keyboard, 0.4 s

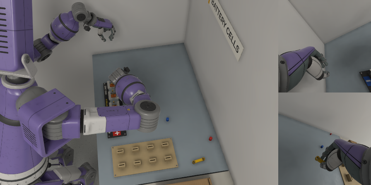R -23 1088 694, 0 100 0, 92 0 -38, 7, tips 15 34 125, 23 56 125, 6 55 125, -10 42 56. L -203 938 1022, 0 100 0, -91 0 -42, 18, tips 15 -30 124, 23 -63 126, 7 -64 125, -10 -40 66. Base. Camera 1179, -3 82 58, 100 4 0

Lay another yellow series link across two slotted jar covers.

R> a78 r23 w55 q14 x7 L> x1
